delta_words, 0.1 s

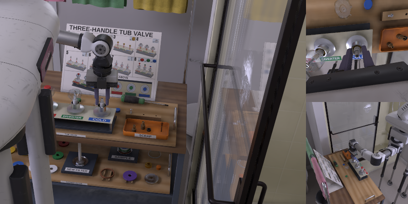R -140 741 1206, -1 100 0, 100 1 6, 26. Base. Camera 1700, 3 52 85, 100 -7 0

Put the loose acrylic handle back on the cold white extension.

R up 5 B500500500
